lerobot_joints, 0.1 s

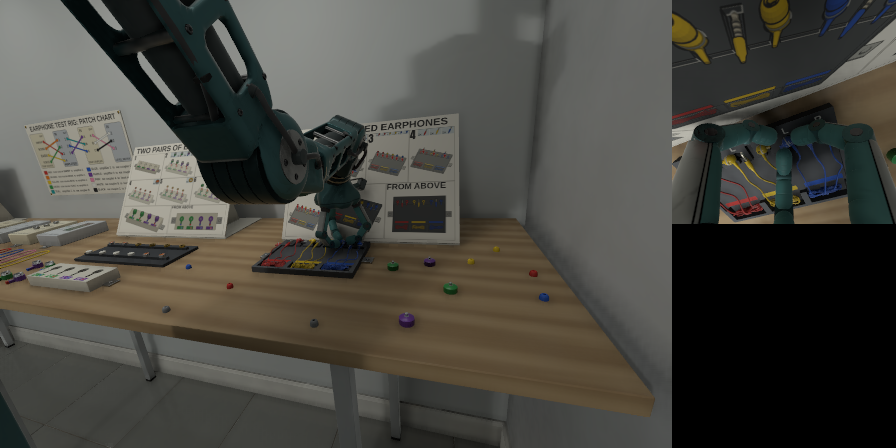R joints -55 28 71 27 -69 136, 336 441 10, 0 0 -100, 10 -99 0, 19, tips 0 -18 136, 15 9 136, -16 9 136. Torso joints 685. Base. Camera 195 -172 255, 20 93 -30, 97 -24 -10
{"j1.pos": -54.6, "j2.pos": 27.7, "j3.pos": 71.4, "j4.pos": 27.0, "j5.pos": -68.9, "j6.pos": 135.7, "grip.pos": 13, "thumb_x.pos": 0.0, "thumb_y.pos": -17.7, "thumb_z.pos": 136.5, "index_x.pos": 15.3, "index_y.pos": 8.8, "index_z.pos": 136.1, "middle_x.pos": -15.5, "middle_y.pos": 9.0, "middle_z.pos": 136.4, "t1.pos": 685.3, "forward.pos": 0.0, "left.pos": 0.0, "turn_left.pos": 0.0}

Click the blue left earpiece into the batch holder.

{"j1.pos": -54.5, "j2.pos": 27.5, "j3.pos": 71.5, "j4.pos": 27.1, "j5.pos": -68.8, "j6.pos": 135.7, "grip.pos": 8, "thumb_x.pos": 0.0, "thumb_y.pos": -12.7, "thumb_z.pos": 136.5, "index_x.pos": 11.3, "index_y.pos": 6.8, "index_z.pos": 136.1, "middle_x.pos": -11.5, "middle_y.pos": 7.0, "middle_z.pos": 136.4, "t1.pos": 685.2, "forward.pos": -0.1, "left.pos": 0.0, "turn_left.pos": 0.0}
